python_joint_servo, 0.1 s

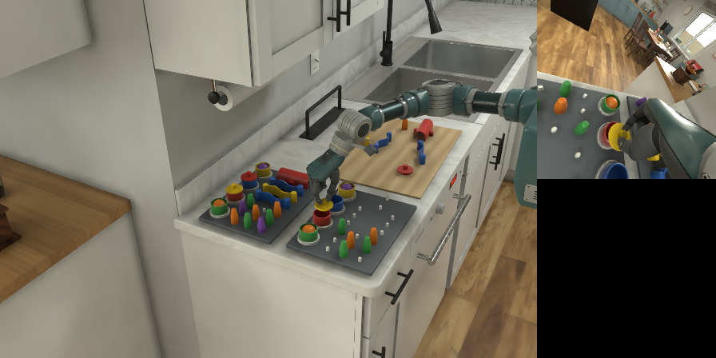R joints 82 12 -85 81 75 -56 10, 574 171 94, 1 0 -100, 50 87 0, 3, tips 15 35 124, 16 60 125, 7 45 63, -10 43 55, -22 42 51. Torso joints 737. Base. Camera -31 1332 955, 48 -71 -52, -84 -53 -5
arm.servo_j([1.435, 0.210, -1.478, 1.416, 1.312, -0.975, 0.180])
arm.gripper.move(0.003)
arm.move_thumb(0.015, 0.035, 0.124)
arm.move_index(0.016, 0.060, 0.125)
arm.move_middle(0.007, 0.045, 0.063)
arm.move_ring(-0.010, 0.043, 0.055)
arm.move_little(-0.022, 0.042, 0.051)
torso.move(0.737)
base.move(0.000, 0.000, 0.000)

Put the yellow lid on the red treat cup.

arm.servo_j([1.431, 0.189, -1.484, 1.407, 1.297, -0.967, 0.197])
arm.gripper.move(0.000)
arm.move_thumb(0.016, 0.045, 0.121)
arm.move_index(0.017, 0.052, 0.122)
arm.move_ring(-0.010, 0.043, 0.056)
arm.move_little(-0.021, 0.041, 0.051)
